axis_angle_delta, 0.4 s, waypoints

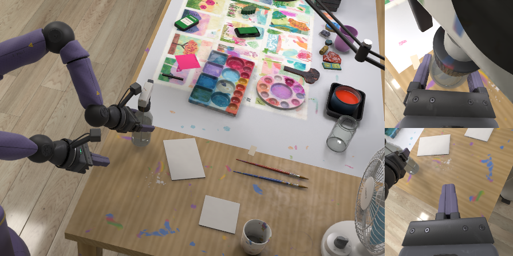R 471 172 173, 50 65 -57, 76 -65 -7, 0. L 442 410 94, 39 75 -53, 89 -46 0, 55. Camera 928 -464 1180, -24 63 -74, 86 49 13

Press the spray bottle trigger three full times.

right position: -0.1 -0.1 0.1; rotation: 0.12 -0.99 -0.08 0.1; gripper: 0.1
left position: 0.0 -0.1 2.5; rotation: 0.86 -0.48 0.17 0.1; gripper: 4.6
